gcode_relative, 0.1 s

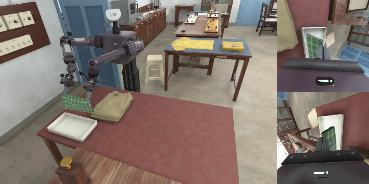R 662 -157 235, 65 4 -76, -76 -3 -65, 3. L 653 70 235, 65 4 -76, 76 3 65, 3. Base. Camera 1348 905 932, -73 -41 -55, -45 89 -7

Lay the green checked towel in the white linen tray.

T1 G91 G1 X10.2 Y-0.7 Z-2.6 A0.1 B-0.6 C0.0 S1.3
T2 G91 G1 X9.5 Y-0.7 Z-2.9 A0.1 B-0.5 C0.0 S0.0
